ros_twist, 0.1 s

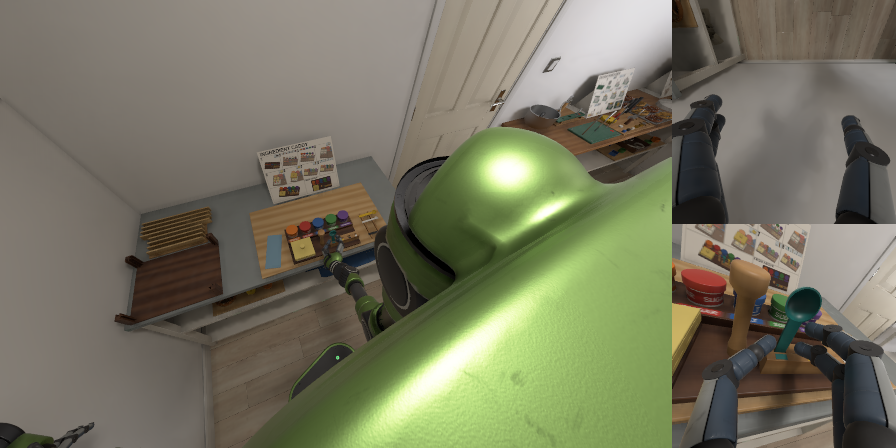R 489 -428 84, 72 -67 -18, -54 -71 46, 25, tips 0 -17 146, 12 31 147, -12 18 146. L 408 530 243, 11 8 -99, -86 50 -6, 126, tips 0 75 145, 12 -74 147, -12 -74 147. Base. Head -45 55. Camera 85 -50 1030, 40 -40 -82, -70 -71 0

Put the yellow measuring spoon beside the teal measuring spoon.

right_twist: {linear: {x: -0.096, y: -0.027, z: 0.018}, angular: {x: 0.69, y: 0.09, z: -0.40}}
right_gripper: {position: 0.025}
right_thumb: {thumb_x: 0.000, thumb_y: 0.000, thumb_z: 0.000}
right_index: {index_x: 0.000, index_y: 0.000, index_z: 0.000}
right_middle: {middle_x: 0.000, middle_y: 0.000, middle_z: 0.000}
left_twist: {linear: {x: 0.000, y: 0.000, z: 0.000}, angular: {x: 0.00, y: 0.00, z: 0.00}}
left_gripper: {position: 0.126}
left_thumb: {thumb_x: 0.000, thumb_y: 0.000, thumb_z: 0.000}
left_index: {index_x: 0.000, index_y: 0.000, index_z: 0.000}
left_middle: {middle_x: 0.000, middle_y: 0.000, middle_z: 0.000}
cmd_vel: {linear: {x: 0.000, y: 0.000}, angular: {z: 0.00}}
head: {pan: 0.00, tilt: 0.00}
